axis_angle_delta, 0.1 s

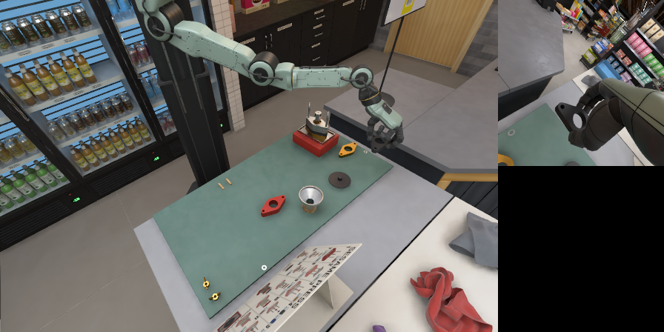R 577 672 1023, 4 -6 -100, 80 60 0, 49, tips 20 22 149, 31 91 150, 9 91 150, -13 51 68. Base. Camera 1157 55 1685, -68 12 -72, 27 96 -10

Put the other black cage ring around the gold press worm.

position: -1.5 -0.8 0.9; rotation: 0.00 0.00 1.00 4.5; gripper: 3.4; thumb: 0.4 4.0 -1.2; index: -0.2 -2.1 -0.5; middle: -0.1 -2.2 -0.7; ring: 0.0 -0.1 0.0
base: 0.0 0.0 0.0
